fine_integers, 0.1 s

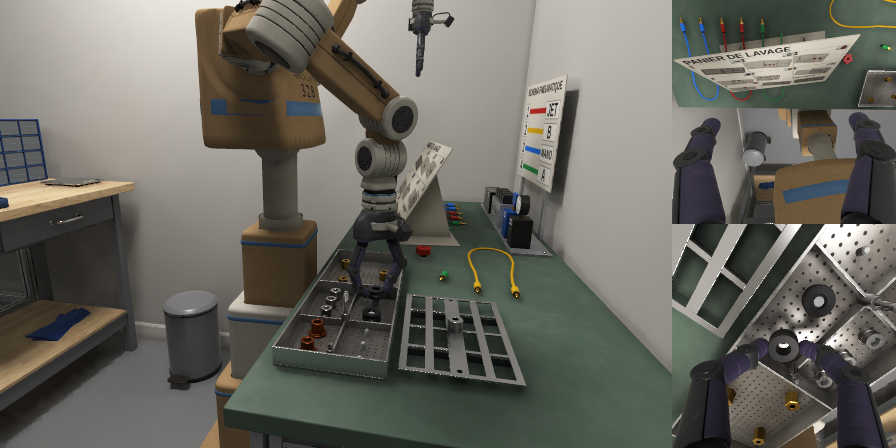R 304 -410 920, 0 0 -100, -83 -56 0, 27, tips 0 -23 146, 0 21 146. L 374 166 1357, 0 0 -100, 0 -100 0, 126, tips 0 75 146, 0 -74 147. Base. Camera 340 -1101 1218, -15 96 -25, 99 16 1
30388,-40986,92022,-27742,14672,-1,2749,0,-2278,14591,0,2131,14639,37395,16649,135681,-31406,-6,31,12610,0,7456,14601,0,-7405,14655,0,0,0

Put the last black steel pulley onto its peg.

30468,-40891,91349,-27732,14709,-22,1218,0,-1608,14400,0,1156,14335,37425,16633,135671,-31415,-7,17,12610,0,7456,14601,0,-7405,14655,4,3,0
